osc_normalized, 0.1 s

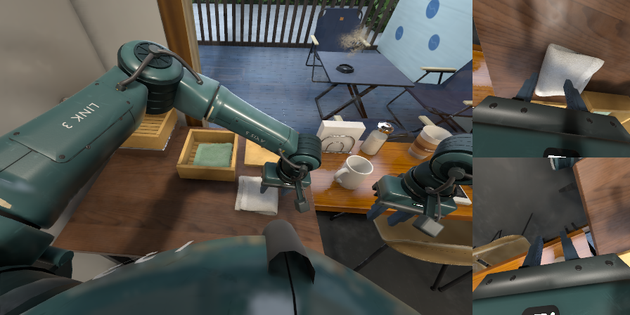R 359 -281 108, 0 0 -100, 10 100 0, 34. L 417 -32 55, 16 16 -97, -15 98 14, 52. Base. Head 11 49. Camera 106 16 535, 65 13 -75, 20 -98 0

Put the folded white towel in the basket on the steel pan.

[0.000, 0.000, 0.000, 0.000, 0.000, 0.000, 0.38, 0.015, -0.008, -0.047, -0.001, 0.001, -0.017, 0.05, 0.000, 0.000, 0.000, 0.000, 0.000]
